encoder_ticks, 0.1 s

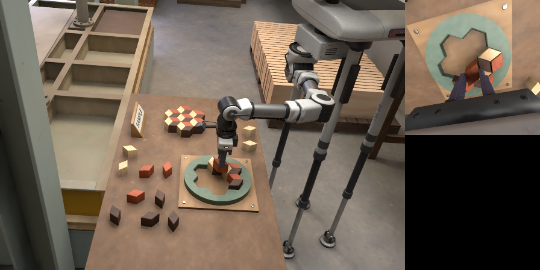R joints -78 95 84 81 85 97 12, 706 353 101, -1 0 -100, -28 -96 1, 30. Torso joints 616. Base. Camera 1164 1357 1020, -28 -75 -59, -95 29 9
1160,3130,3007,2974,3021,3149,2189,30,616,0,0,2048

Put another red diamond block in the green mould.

1161,3128,3011,2977,3025,3145,2186,0,616,0,0,2048
